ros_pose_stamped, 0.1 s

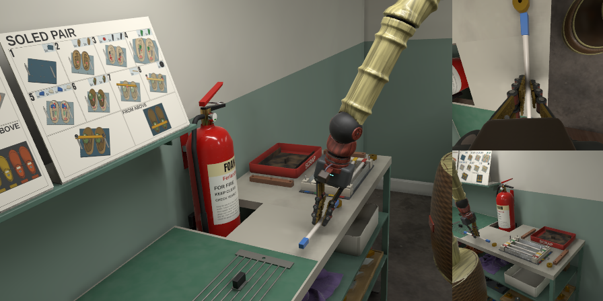R 514 139 49, 24 -7 -97, -92 30 -25, 11. Base. Camera 462 1263 645, 25 -91 -32, -97 -23 -9
pose: {position: {x: 0.5142, y: 0.1395, z: 0.0489}, orientation: {x: -0.581, y: 0.804, z: -0.101, w: 0.076}}
gripper: {position: 0.0111}
base: {forward: 0.0000, left: 0.0000, turn_left: 0.000}

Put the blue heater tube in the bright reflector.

pose: {position: {x: 0.5150, y: 0.0975, z: 0.0892}, orientation: {x: -0.580, y: 0.805, z: -0.101, w: 0.074}}
gripper: {position: 0.0071}
base: {forward: 0.0002, left: 0.0002, turn_left: 0.000}
